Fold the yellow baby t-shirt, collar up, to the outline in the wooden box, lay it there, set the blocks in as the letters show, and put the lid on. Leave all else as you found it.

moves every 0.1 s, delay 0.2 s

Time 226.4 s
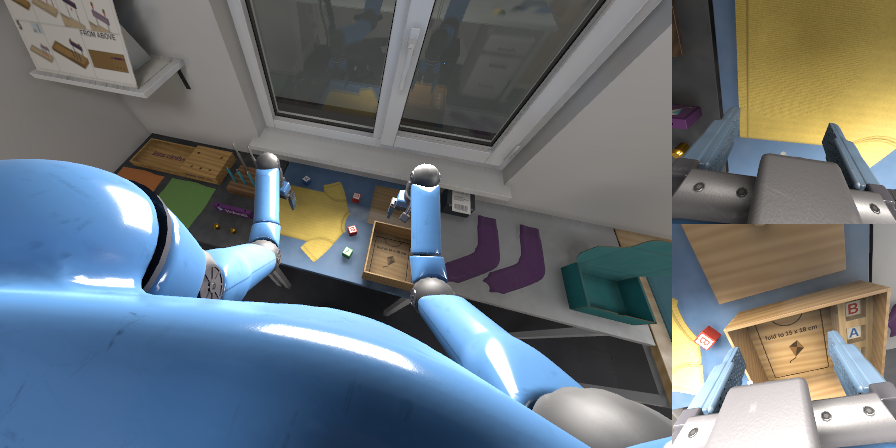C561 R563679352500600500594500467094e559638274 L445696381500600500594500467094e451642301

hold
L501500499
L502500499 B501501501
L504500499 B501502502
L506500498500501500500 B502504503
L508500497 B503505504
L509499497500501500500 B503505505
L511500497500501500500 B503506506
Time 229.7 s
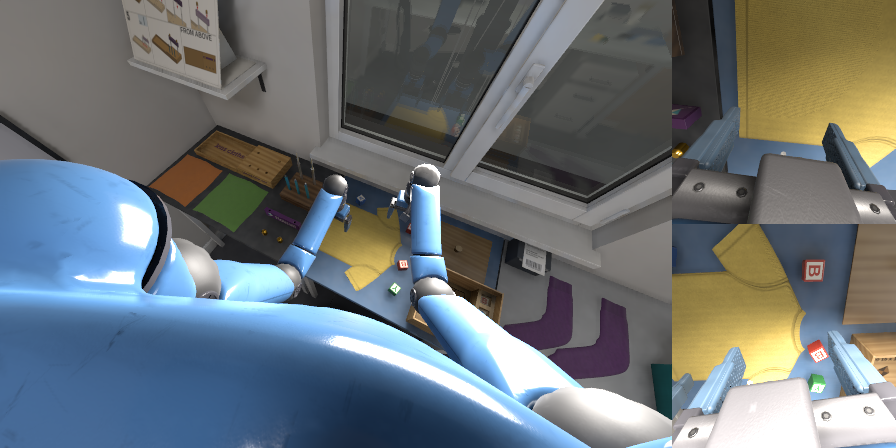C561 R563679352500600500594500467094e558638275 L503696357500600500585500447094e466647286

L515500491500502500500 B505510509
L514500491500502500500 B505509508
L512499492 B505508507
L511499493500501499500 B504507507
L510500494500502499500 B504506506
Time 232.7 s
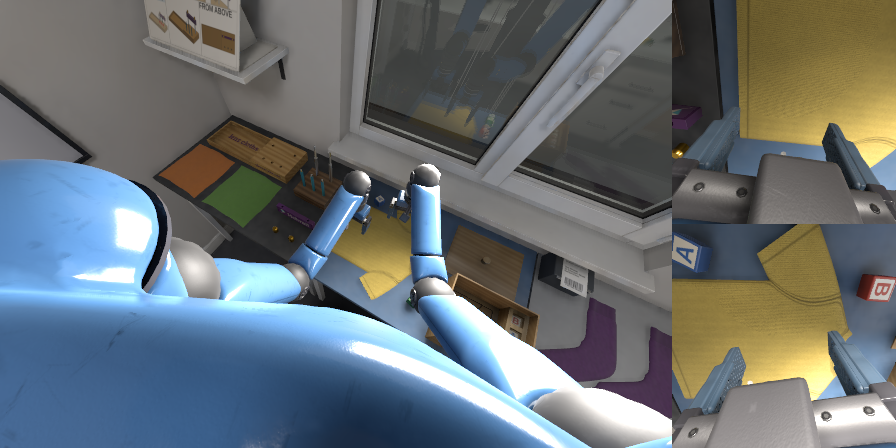C561 R563679352500600500594500467094e559638274 L516681348500600500582500443094e471646286

R504504504500493500500 L501504508500490500500
R504504505500492500491 L502504509500489500491
R504505505500490500500 L502504509500489500500
R505505505500489500489 L502504510500488500496
R506505505500489500500 L502505511500487500500
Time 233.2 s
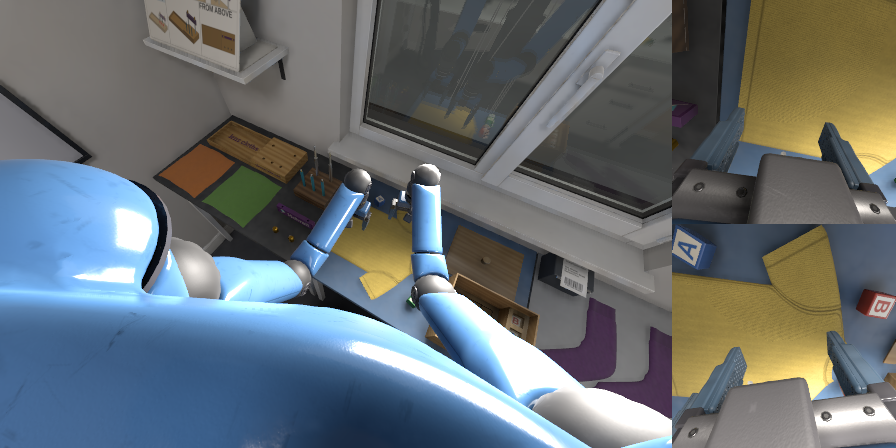C561 R564681354500600500598500479085e559637276 L517683352500600500590500456085e472645288

R506505506500489500495 L502505511500486500495
R506506506500488500500 L502506512500485500500
R506507507501487500495 L503506513500484500495
R506507507501486500500 L503506514500484500500
R506507507500486500495 L502506514501484500495
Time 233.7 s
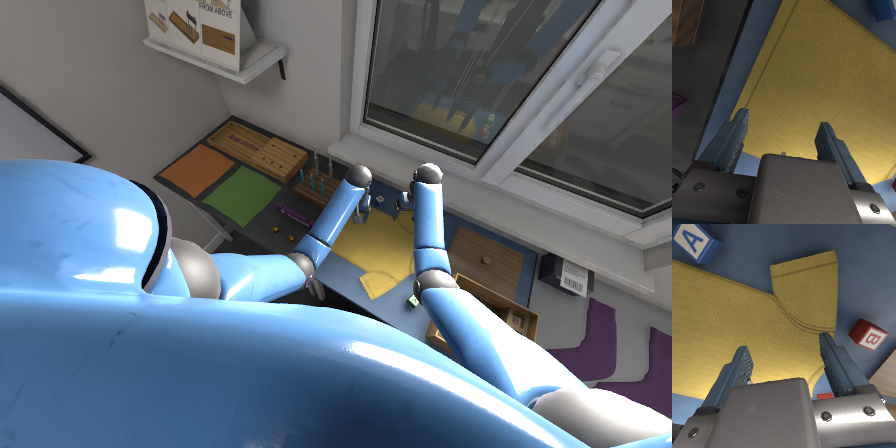C561 R568684358500600500600500502071e561635278 L518686359500600500598500482071e474643292

R506507507500486500500 L503506514501483500500
R507507507500486500495 L503507514500482500494
R507507507500485500500 L503506515500482500500
R507507508500485500494 L502506514500482500495
R506507507500485500500 L502506515500482500500
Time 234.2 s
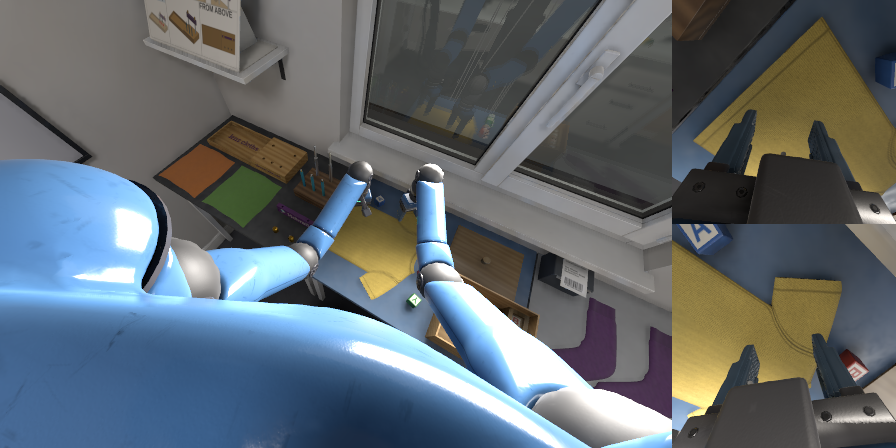C561 R571689362500600500596500529061e562632282 L520690367500600500599500515060e477640298

R506507507501486500495 L503507514500483500495
R507507507501486500500 L503506514501483499500
R507507507500486500496 L503506514501483500495
R507506507500486499500 L503506513500484500500
R506507506500487499495 L503505513500484500496
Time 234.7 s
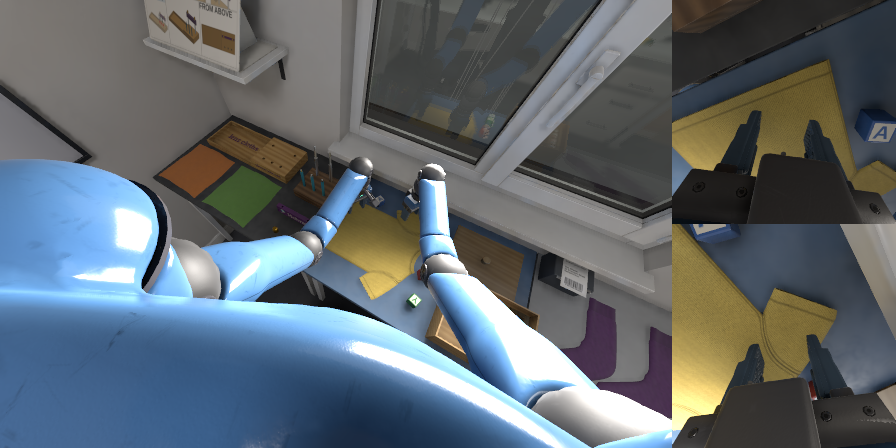C561 R575693366500600500582501557046e565628287 L521694375500600500587500550045e480635306

R506506506500488500500 L502506513500485500500
R505505506500488500497 L502505512500486500496
R505505506501488500500 L502504511501486500500
R505505505500489500497 L502504510501487500497
R504504505500491500500 L502504509500489500500
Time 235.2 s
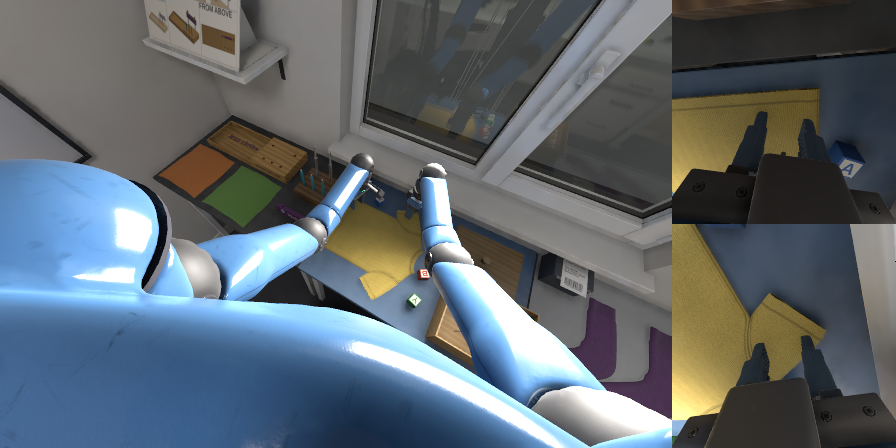C561 R578697370500600500566500575038e566623292 L522697382500600500569500572037e483630313

R504504504500492500497 L501504509500490499500
R504504503500492500500 L501503508500491499500
R503503503500493500500 L501502506500492500500
L501501503
L500500501500498500497
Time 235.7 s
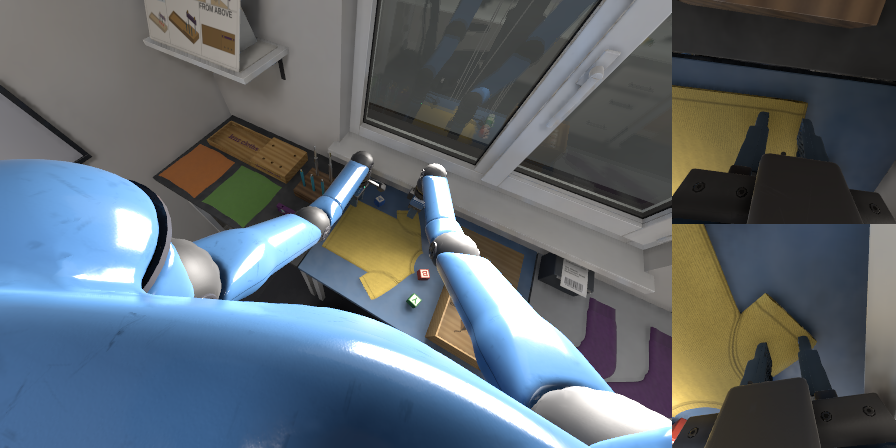C561 R581699372500600500553500585032e568617296 L523699387500600500554500584034e485625318

R500500500 L500499500500500500497
hold
hold
hold
hold
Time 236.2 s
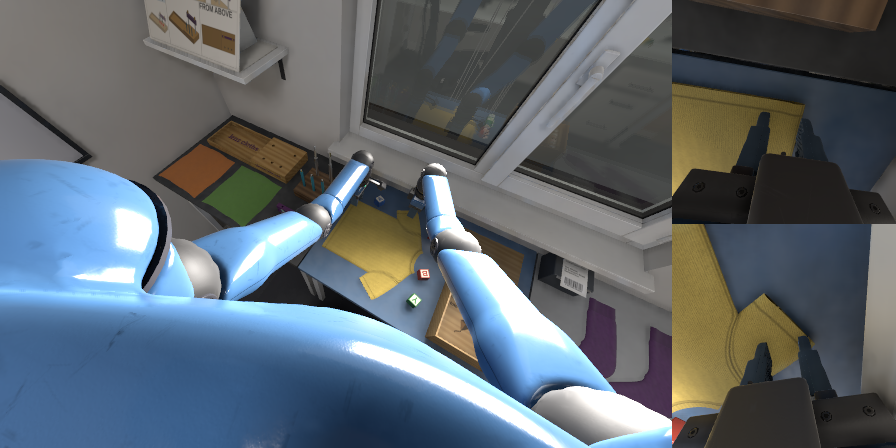C561 R581699372500600500553500585032e568617297 L523699387500600500553500585031e485624319

hold
R500501499e500505498 L500502500
R500507500e500510498 L500507500e500509499
R500512500e500513499 L500512500e500513499
R500511500e500512499 L500511500e500512499
R500505500 L500505500
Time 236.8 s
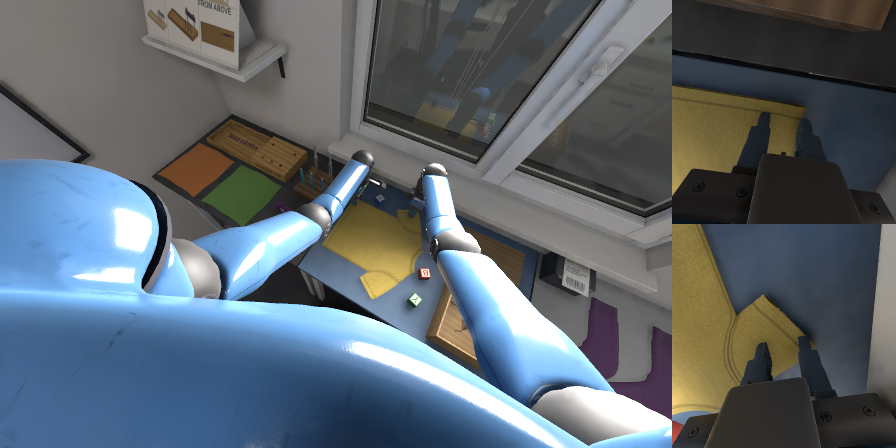C561 R581699372500600500553500585032e568616297 L523699387500600500553500585031e486623319

hold
hold
R500500499 L500501499
R500502500 L500502499501499500500
R500503500500499500500 L499503499
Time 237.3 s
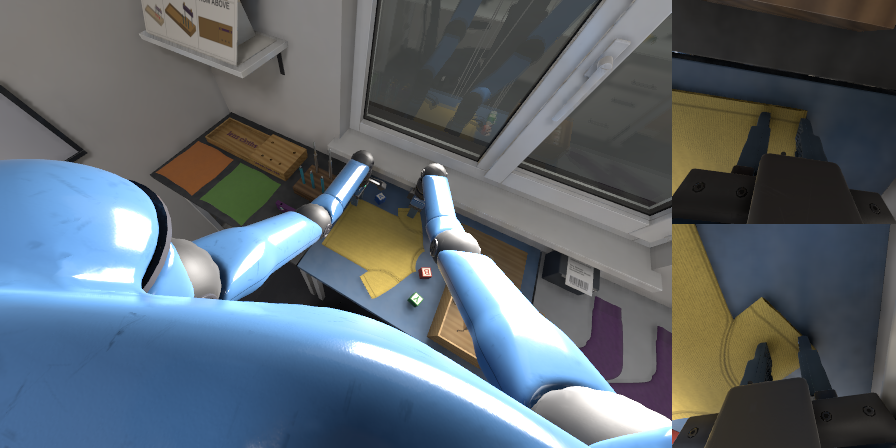C561 R581699372500600500553500585032e568617297 L523699387500600500553500585031e485624319

R500502500 L499503499
R500502500 L499503499
R500503500 L500503499
hold
hold
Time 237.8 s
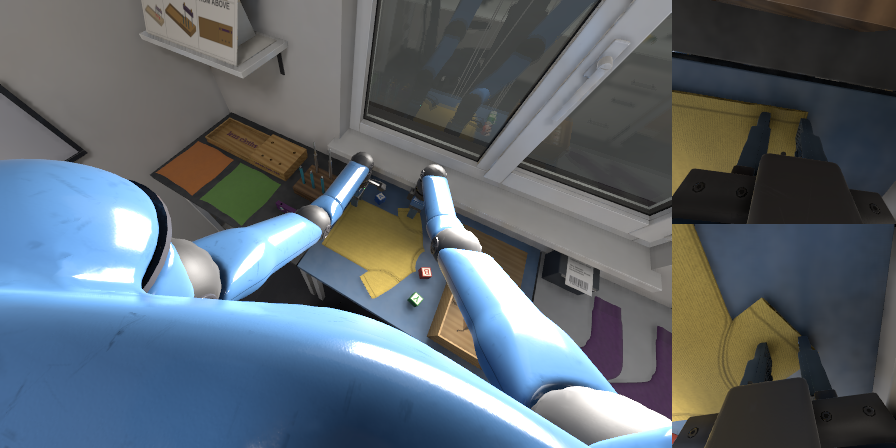C561 R581700372500600500552500585032e568616298 L523700387500600501552499585031e485625318

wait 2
R500503499500500500496 L499503499500500500497
hold
R499503498500500500492 L499503498499500500493
R499503497 L499503498
R499503497500500501496 L499504498500500500496
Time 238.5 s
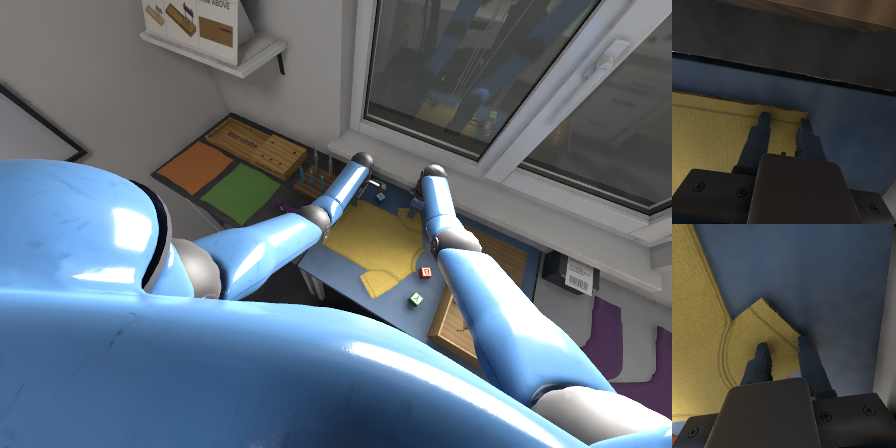C561 R581700373500600500552500585030e568617297 L523700387500600501552499585024e485625318

R498503497 L498504497
R498504497499500500496 L498504497500500500496
L498504497
R499504497499500500496 L498504498499500500496
L498504497
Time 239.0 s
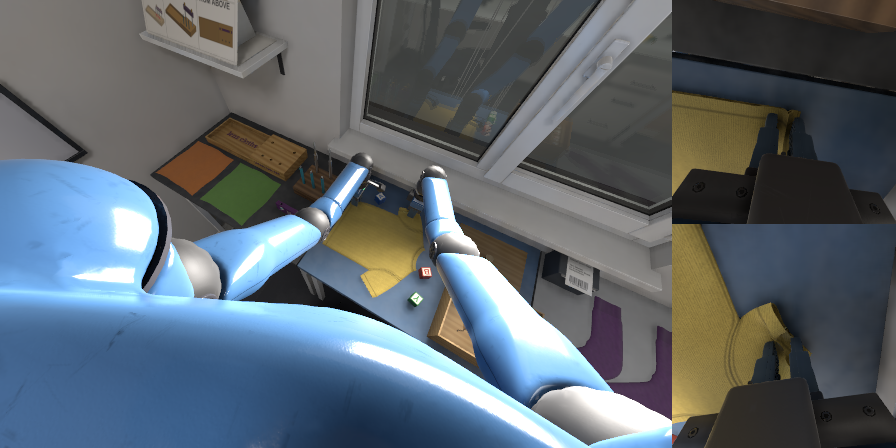C561 R580700372500600501552500585016e568619296 L523700386500600501552499585016e485626317

R498504497500500500497 L498504498500500500497
R498504496 L498504497
R498504496499500500497 L498504497500500500497
R498504497 L498503497
R498504497 L498504497
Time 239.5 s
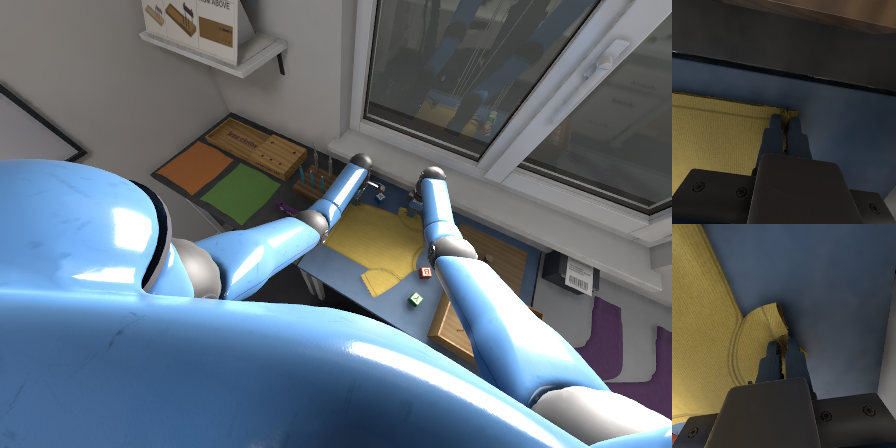C561 R580700371500600501553499585005e567621294 L522700385500600501552499585005e484628316

L498504498
R498504496 L498504497
hold
hold
hold
